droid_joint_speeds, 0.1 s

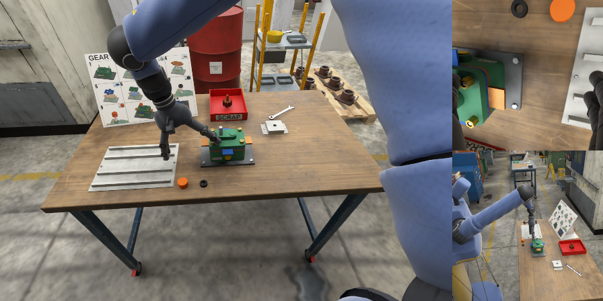R joints 121 7 -123 107 -70 25 100, 673 -8 84, -4 -26 -97, 14 96 -26, 152, tips 0 -98 174, 15 91 178, -15 90 178. Torso joints 647. Base. Head -12 45. Camera 138 -21 586, 69 -15 -71, -21 -98 0

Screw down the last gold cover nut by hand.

[0.09, 0.05, 0.00, -0.09, -0.06, 0.11, -0.16, 0.00, 0.000, 0.015, 0.000, 0.000, 0.000, 0.000, 0.000, 0.000, 0.000, 0.001, 0.000, 0.000, 0.00, 0.00, 0.00]
